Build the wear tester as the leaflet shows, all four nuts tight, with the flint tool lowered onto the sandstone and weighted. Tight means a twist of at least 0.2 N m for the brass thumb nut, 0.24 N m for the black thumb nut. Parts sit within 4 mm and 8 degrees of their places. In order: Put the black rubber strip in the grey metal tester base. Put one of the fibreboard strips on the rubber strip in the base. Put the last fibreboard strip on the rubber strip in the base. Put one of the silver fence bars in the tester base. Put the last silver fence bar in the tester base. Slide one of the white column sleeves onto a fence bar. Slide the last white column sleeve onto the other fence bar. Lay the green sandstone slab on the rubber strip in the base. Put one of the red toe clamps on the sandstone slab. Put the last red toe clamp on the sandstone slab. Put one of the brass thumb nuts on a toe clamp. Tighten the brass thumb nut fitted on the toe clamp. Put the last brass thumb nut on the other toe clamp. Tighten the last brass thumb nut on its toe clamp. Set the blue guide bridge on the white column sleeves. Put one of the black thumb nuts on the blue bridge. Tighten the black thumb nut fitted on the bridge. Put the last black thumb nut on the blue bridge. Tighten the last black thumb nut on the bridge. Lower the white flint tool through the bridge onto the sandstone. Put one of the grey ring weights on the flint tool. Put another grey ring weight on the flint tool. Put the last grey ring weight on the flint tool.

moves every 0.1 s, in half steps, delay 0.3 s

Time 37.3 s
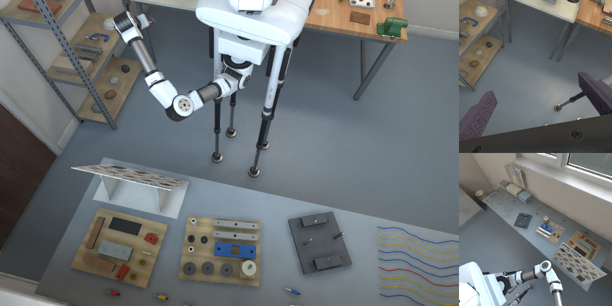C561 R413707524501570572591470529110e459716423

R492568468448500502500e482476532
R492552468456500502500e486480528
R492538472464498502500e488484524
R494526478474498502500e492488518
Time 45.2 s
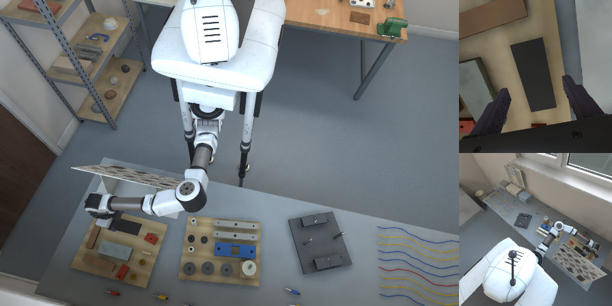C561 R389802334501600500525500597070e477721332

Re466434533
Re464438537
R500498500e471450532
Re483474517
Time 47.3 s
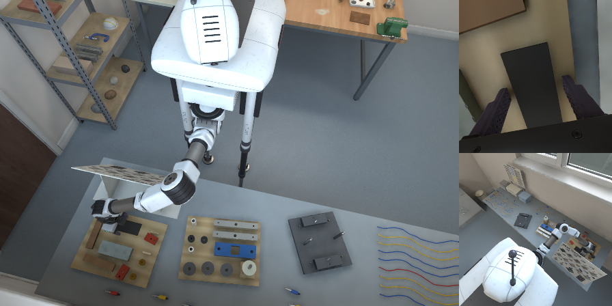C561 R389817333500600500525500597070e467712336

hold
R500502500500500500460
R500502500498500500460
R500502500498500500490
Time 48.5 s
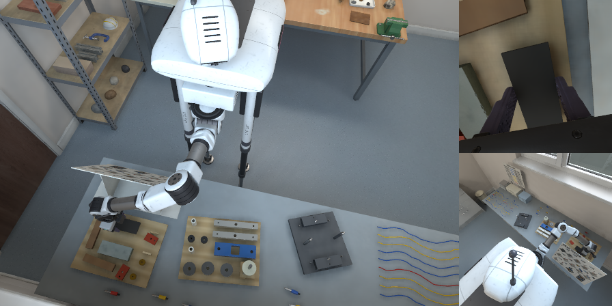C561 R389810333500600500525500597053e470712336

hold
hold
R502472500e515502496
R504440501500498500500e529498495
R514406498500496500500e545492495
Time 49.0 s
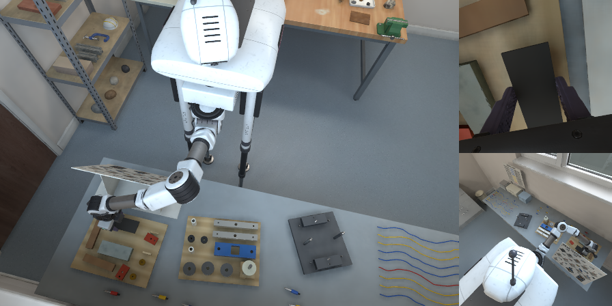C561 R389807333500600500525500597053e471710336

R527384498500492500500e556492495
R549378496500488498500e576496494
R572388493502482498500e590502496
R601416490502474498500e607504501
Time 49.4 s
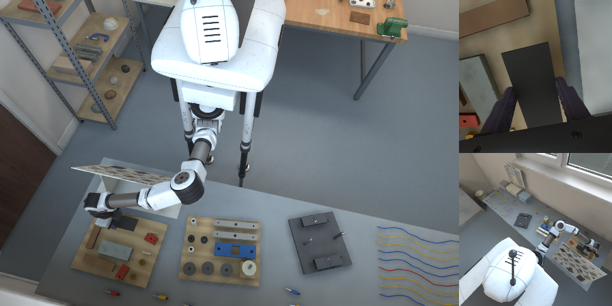C561 R390796333500600500524500597053e476709335

R622442487500468500500
R634470487500466500500
R640488488502464498500e633514530
R642500489502464498500e632530536
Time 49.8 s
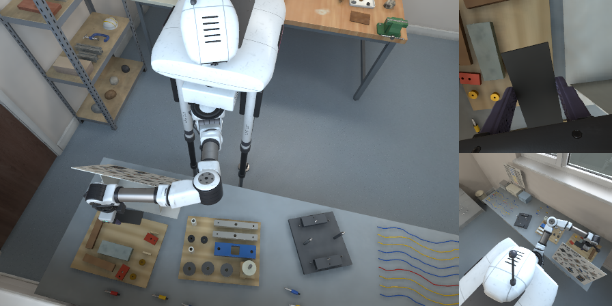C561 R404773332500600500511500599053e495709335

R642502487500462498500e631516552
R642502487500462498500e623500567
R642500489502464498500e615502575
R642502487502464498500e608506582
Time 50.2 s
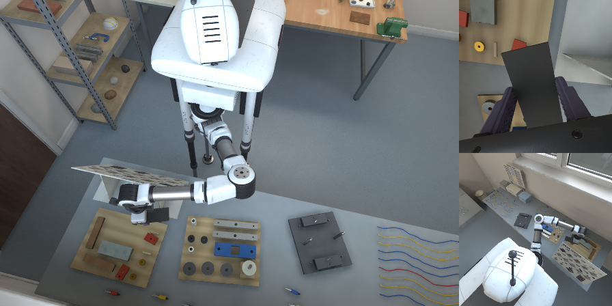C561 R432769329500600500486500599053e523710341

R642502487500464498500
R642502487500464498500
R640500488500464500500
R640500486500464500500
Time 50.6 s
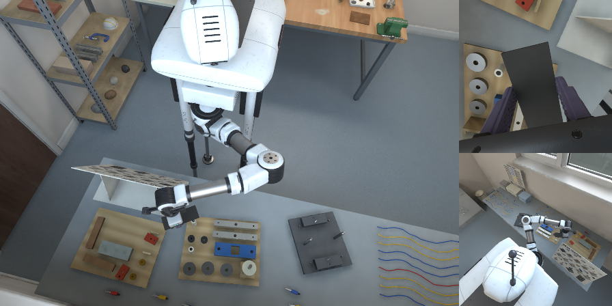C561 R461769326500600500461500592053e547711357

R640500486500464498500
R640500486500464498500
R640500488500464498500
R640500488500464498500
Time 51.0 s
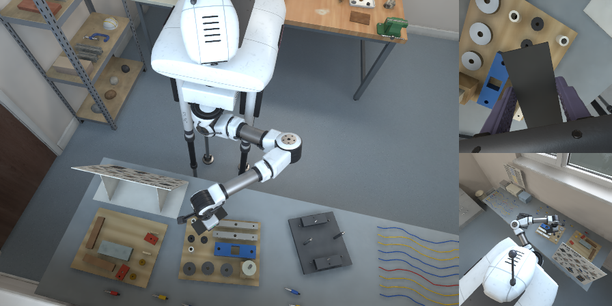C561 R491770323500600500439500579053e564712377

R640500486500464498500
R638500486500464500500e513496555
R640500486500464500500e509492546
R640500486500464498500e507498534
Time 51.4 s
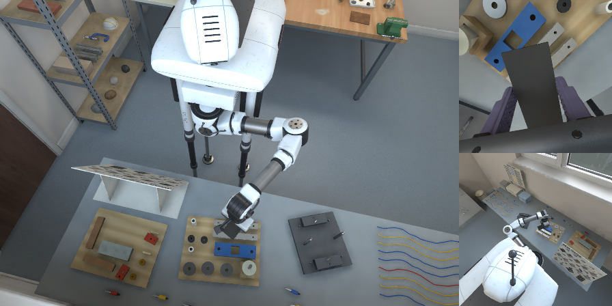C561 R520770320500600501420500560053e572714394

R640498486498466498500
R638500486498466498500
R640500486500464498500
R640502486500464498500
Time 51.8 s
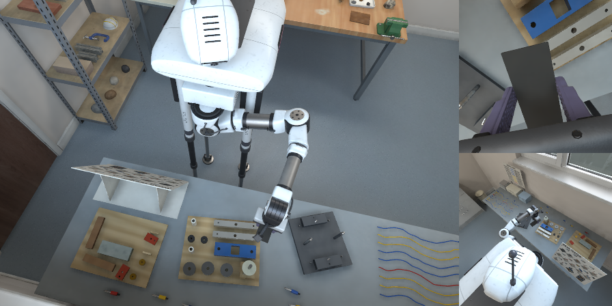C561 R549770317500600501407500538053e574714404

R638504486500464498500
R634520485500466498500
R628540484498468498500
R609574487498472498500
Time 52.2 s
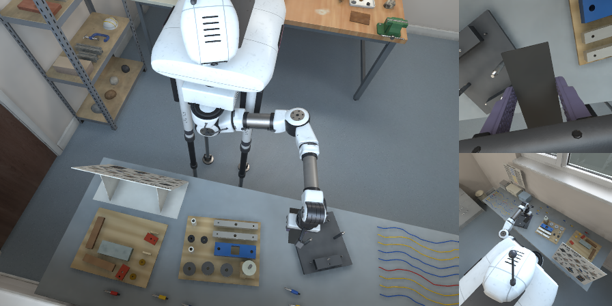C561 R578770314500600501401500513053e575715405

R585598489498478498500
R552606492501486496500
R527598494
R507576495500498498500
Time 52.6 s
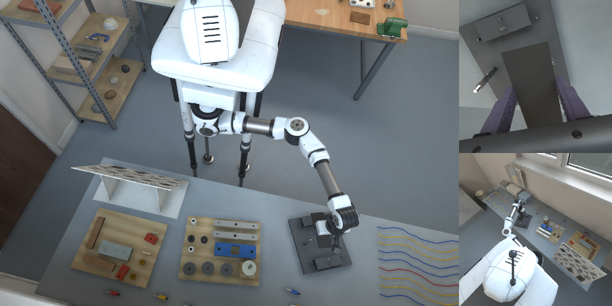C561 R604778312499600501401499490053e575722397

R501550496
R498524498
hold
hold
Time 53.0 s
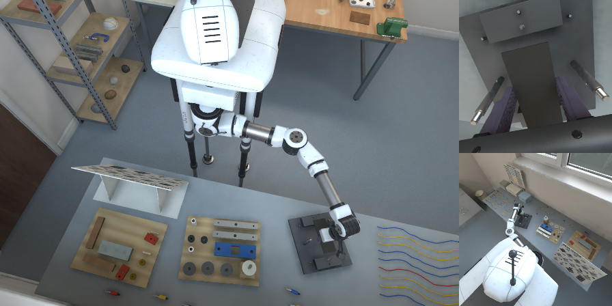C561 R612798311501600501401501483053e575732393

hold
R501510492498500502500
R504522488
R504528490
R501522494
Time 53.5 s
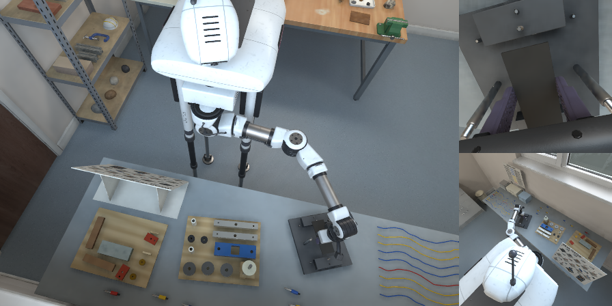C561 R612801311501600501402501483053e575734393

R500512498
R500504500
hold
hold
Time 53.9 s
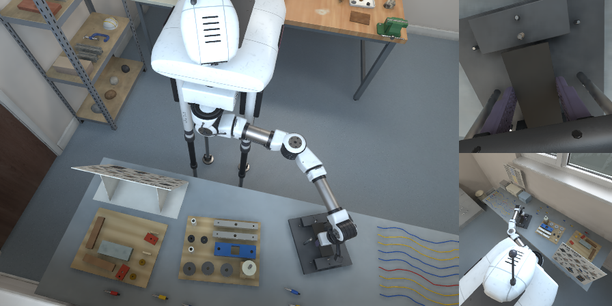C561 R612805309500600500402500483053e574737390

hold
R502504500496500499500
R502508498494500501500
R502510500492500501500
R500508500494500499500
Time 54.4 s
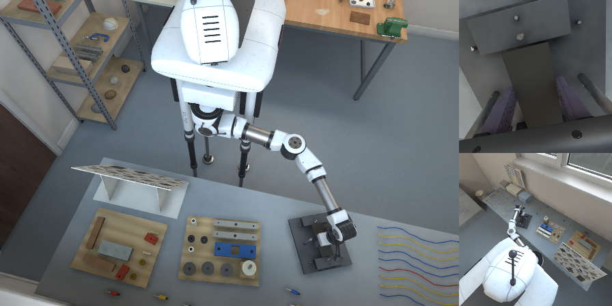C561 R612806309500600500402500483053e574737390

R500506502496500499500
R499504504
R499504504502500500500
R498506502506500501500
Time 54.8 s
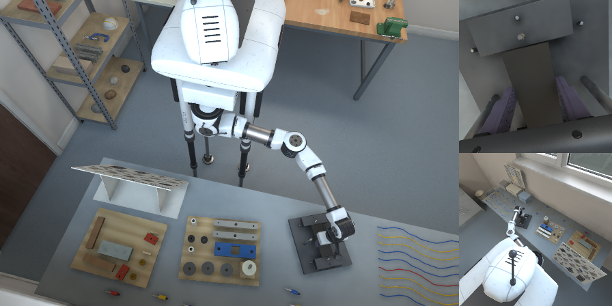C561 R613808309500600495401500483053e575738393

R498508502508500501500
R500508502508500501500
R500510502506500501500
R500514500
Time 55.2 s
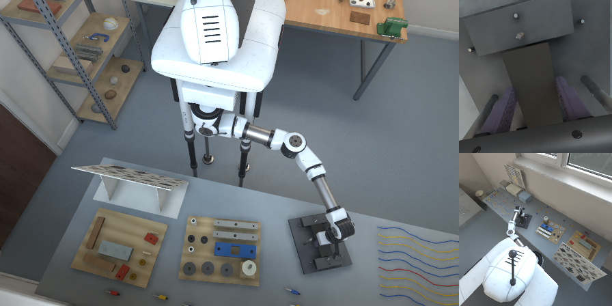C561 R613809309500600497402499483053e575738393

R500514500
R500512500
R500510500
R500512500
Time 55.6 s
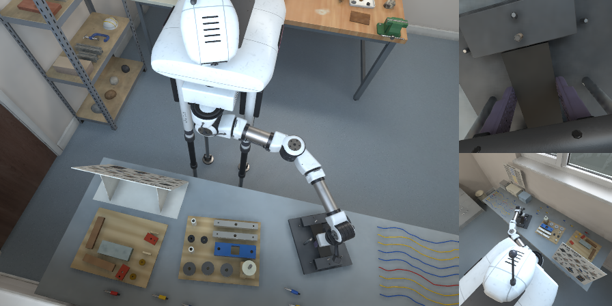C561 R613811309499600501402499483053e574739390

R500512500
R500510500
R500508500
R498508502
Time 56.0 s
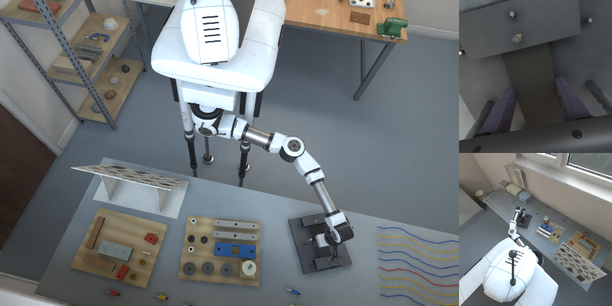C561 R613813309499600501402499483053e573741390

R498506502
hold
hold
R500502500500500500514
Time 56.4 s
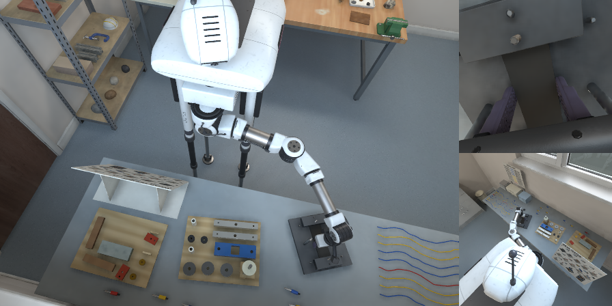C561 R613815309499600500402499483053e573742390

R500502500500500500513
hold
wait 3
R500488500
R500462500
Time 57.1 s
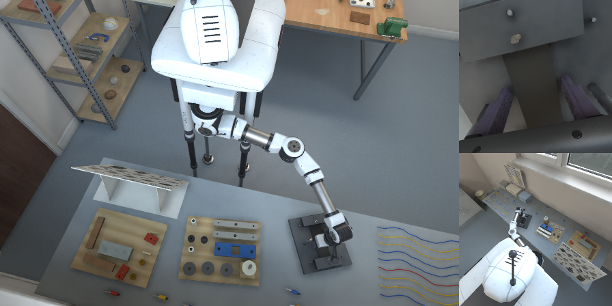C561 R613815309499600500402499483066e573742390

R498426502
R492392501
R483372503500500500480
R467366503
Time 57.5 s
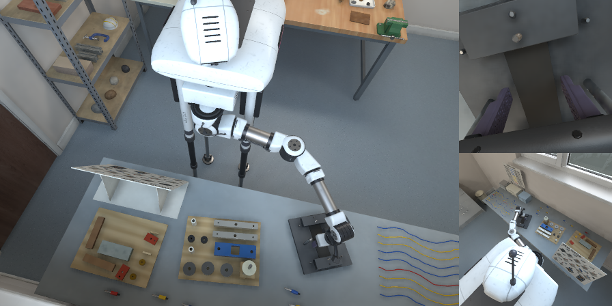C561 R612810309499600500402499483066e574740390

R444386505502502500500
R418422507502504500500
R395460509500506500500
R376486512500506502500
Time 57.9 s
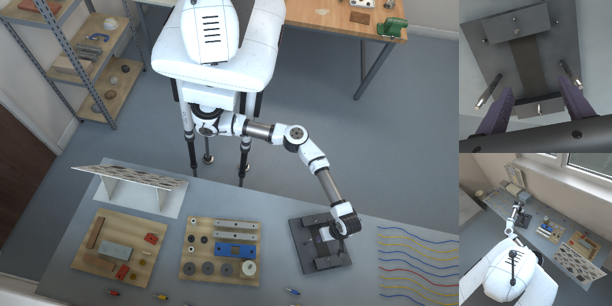C561 R607784310500600500401500483053e574727394

R362502512500506502500
R358506511502506502500e503494521
R358508513502506502500
R358508511500506502500
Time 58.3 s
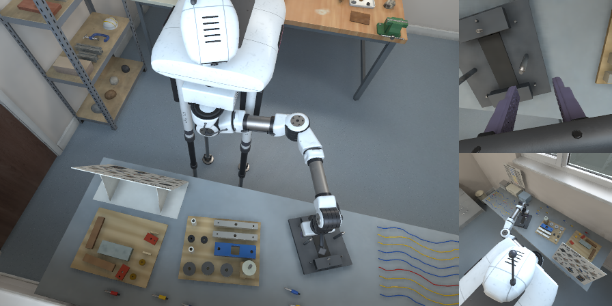C561 R585776312500600500401500487046e575719402

R358508511500506502500
R358508511
R356508511500506502500
R356506513500506502500
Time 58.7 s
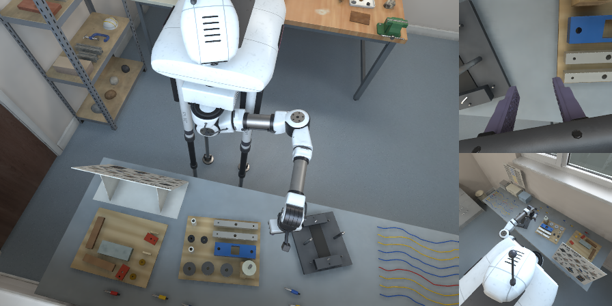C561 R556778315500600500400500491046e575716404

R358506513500506500500
R358506511500506500500
R358506511502506502500
R360504512502506502500
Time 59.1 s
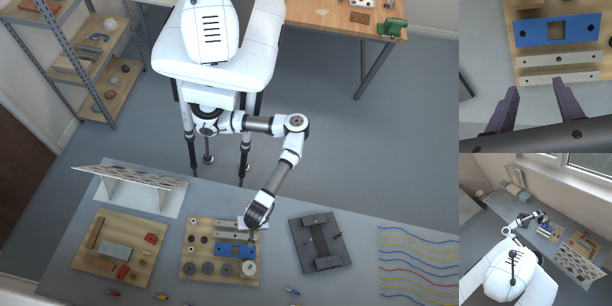C561 R527779318500600500400500495046e573714397

R360504512500506502500e453496413
R360506514500506500500e444498408
R360506514500506500500
R360506512500506502500
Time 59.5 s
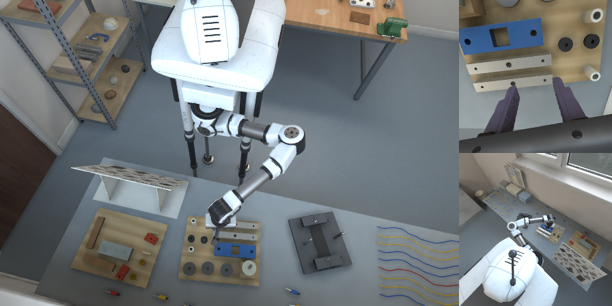C561 R498780321500600501400500499046e566711382

R360504512500506502500
R360504512500506502500
R360506514500506500500
R360506514500506500500
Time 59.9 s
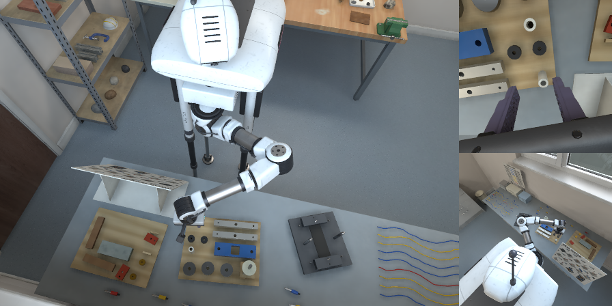C561 R468781323500600501400500504046e553710363

R360504514500506502500
R360504512500506502500
R360506512498506502500
R360506512498506502500
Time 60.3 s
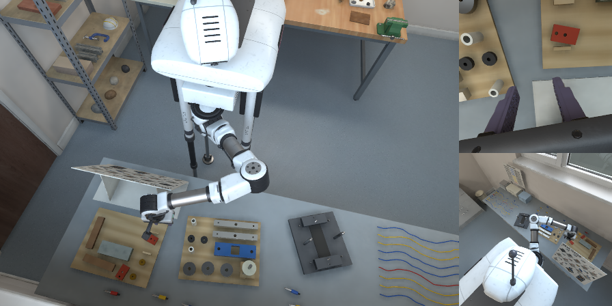C561 R439782326501600501400501508046e530709345

R360506514500506502500
R360504514500506500500
R360504512500506500500
R360504512498506502500
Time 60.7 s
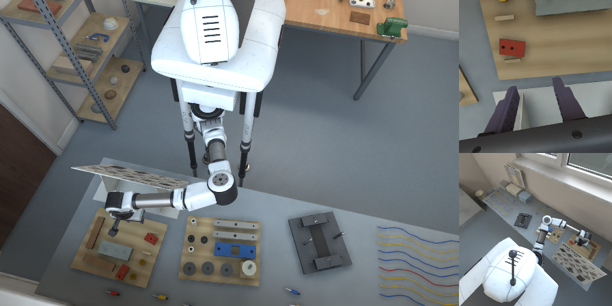C561 R410783329500600501401500512046e504711335

R369506511498506502500
R385504510498506502500
R408502505
R437502502500502502500
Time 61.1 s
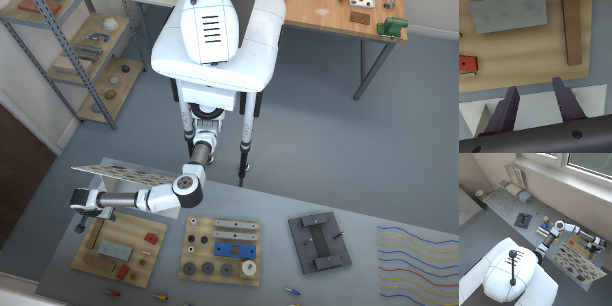C561 R381784332501600501401500516046e475714334

R464502500
R486500500
hold
R500500498
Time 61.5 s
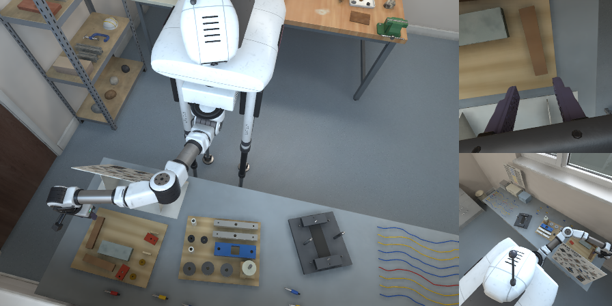C561 R364785334500600501402500519046e455718338

hold
hold
Re496468510
Re491444519
Re486434526
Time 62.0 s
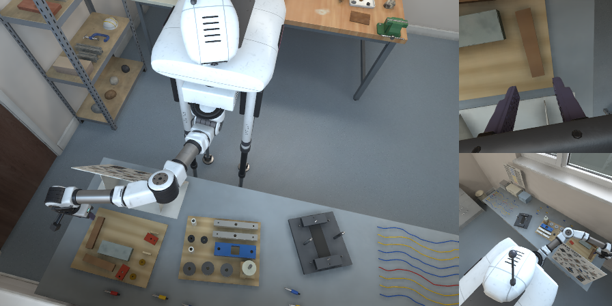C561 R363785334500600501402500519046e454719339

R500498500e485440528
R500498498e483444530
Re483448532
Re480454533
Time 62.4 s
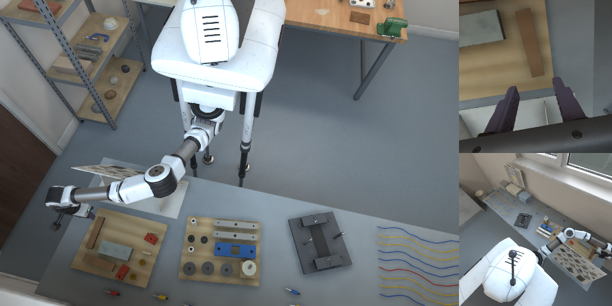C561 R363785334500600501402500519046e452710342

R500498498
hold
hold
hold
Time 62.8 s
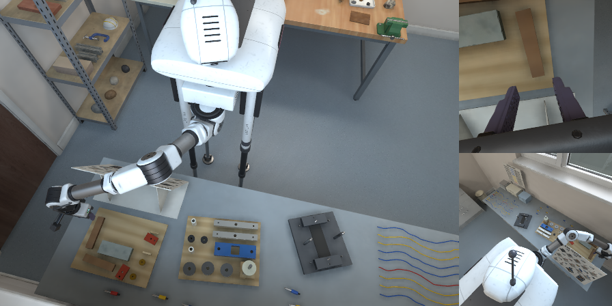C561 R363785334500600501402500519046e448699349

R500528502e500520490
R502558502e500548476
R502586502e504574464
R500594500500502500500e501580468
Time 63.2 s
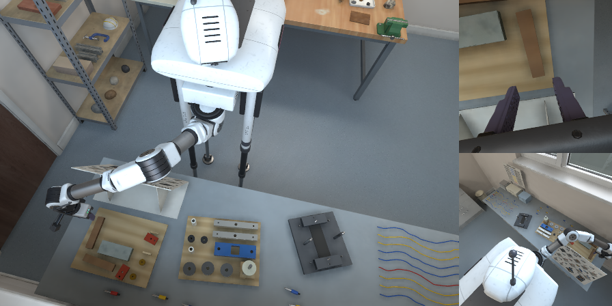C561 R363785334500600501402500519046e448698349

R500596502e493568481
R502590502
R500572502
R500550500
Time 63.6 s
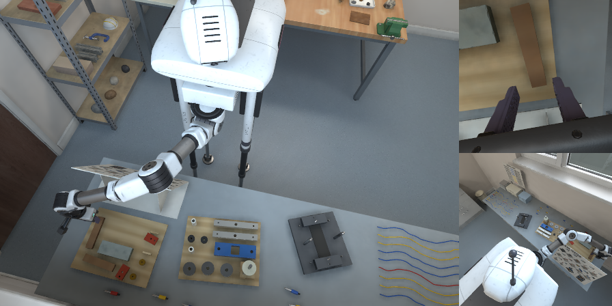C561 R363800334500600501402500519046e448711344

R500524500
hold
hold
R500498500498500500460
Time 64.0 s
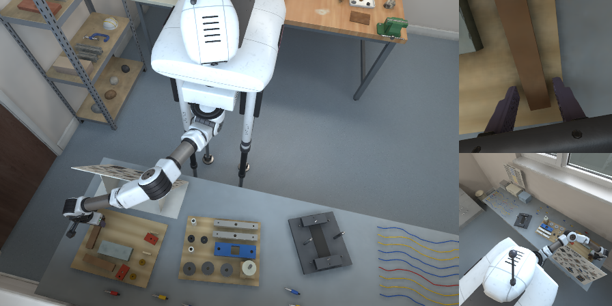C561 R363815334500600501402500519046e446720342

R500500500498500500460
R500500500500500500460
hold
hold
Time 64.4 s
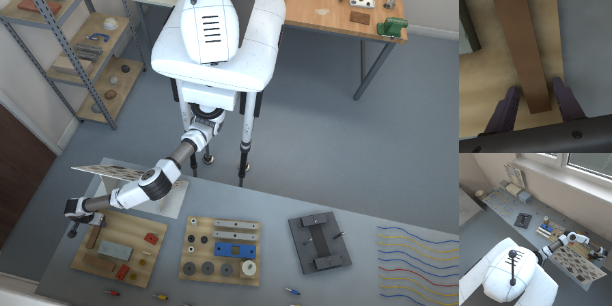C561 R363816334500600501402500519046e446720342

R500500500500500500465
hold
hold
R500496500
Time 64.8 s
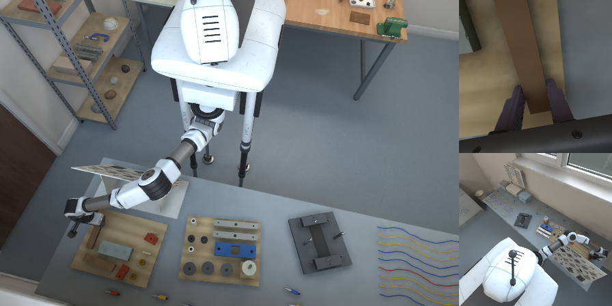C561 R363816334500600501402500519029e446720342

R498476500
R498450500
R500426500
R500414500
R500412502
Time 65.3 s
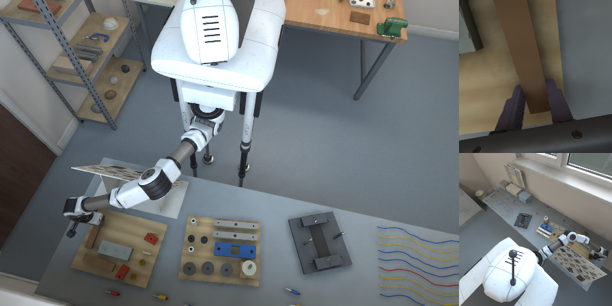C561 R363813334500600501402500519029e446719343

R500420502e518476499
R500438500e515490496
R500458498
R500478500
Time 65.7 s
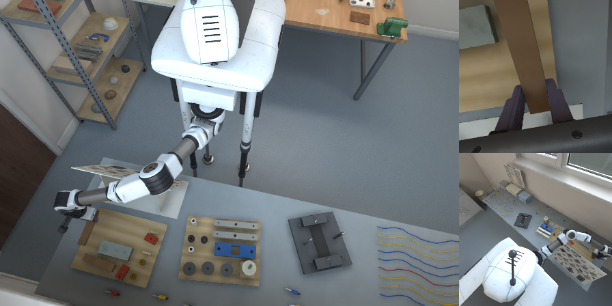C561 R363796334500600500402500520029e449711344

R500492500
hold
hold
R522498500500498500500
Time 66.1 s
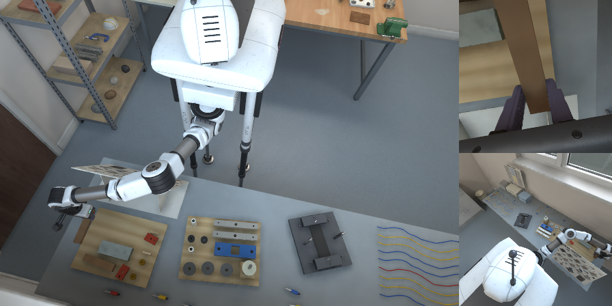C561 R363788334500600501402500520029e451708343

R551494498e552492480
R586486494500496500500e593504462
R612482494502494500500e620504461
R629478493502494500500e635504467
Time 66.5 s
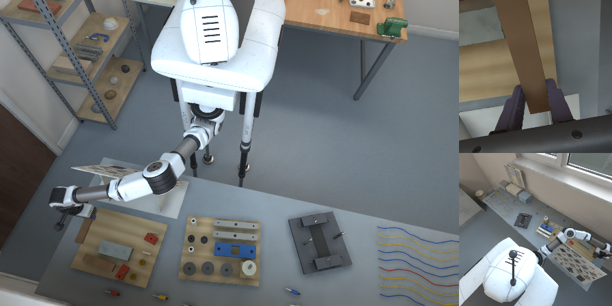C561 R366788334500600500402500519029e452708343

R635478494500494498500e640512476
R637478494500494498500e640512488
R637478492500494498500e637496504
R637478494502494498500e635496516
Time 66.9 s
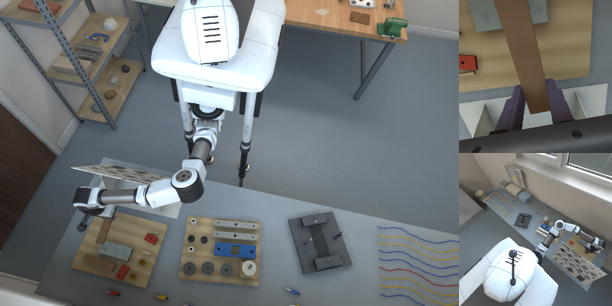C561 R389784333499600500401499515029e475708336

R637478494502494498500e636514522
R637480494502494500500e634516534
R637478492500494500500e630502549
R637478494500494498500
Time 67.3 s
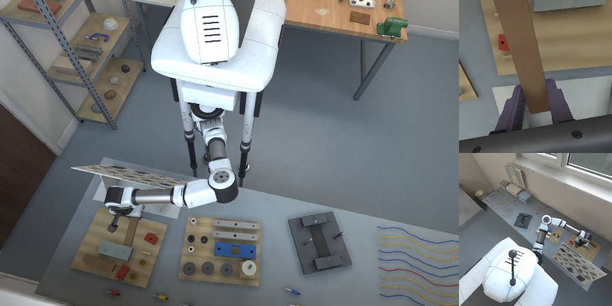C561 R417779331499600500401499511029e504708336

R637478494502494498500
R635478492502494498500
R637478492502494498500
R637478494500494498500
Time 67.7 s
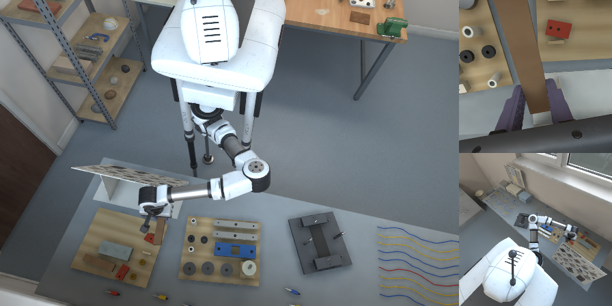C561 R446775330499600500400499507029e532709346

R635478494500494500500
R635478492500494500500e579516600
R637478492502494500500
R637478494502494498500
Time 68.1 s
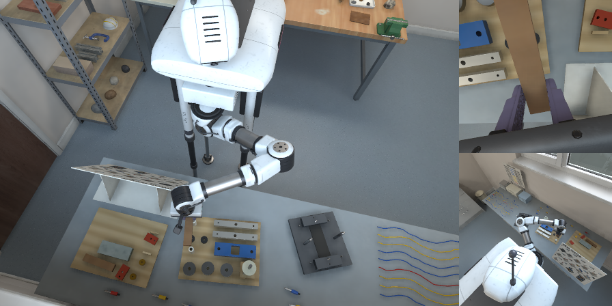C561 R474770328499600500400499502029e554709364

R635478494500494498500
R635478494500494500500e532496590
R635478492500492500500
R635478492500492498500
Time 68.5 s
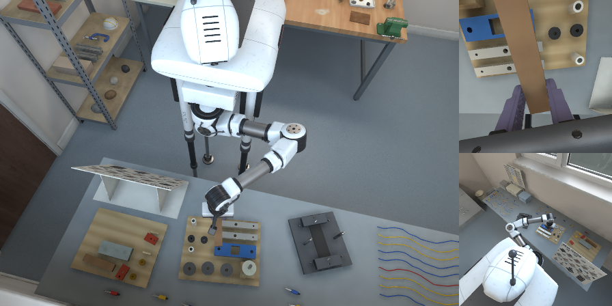C561 R502766326499600501400499498029e568712385

R635478492500494498500
R635478492500494500500
R635478494500494500500
R635478494500494498500
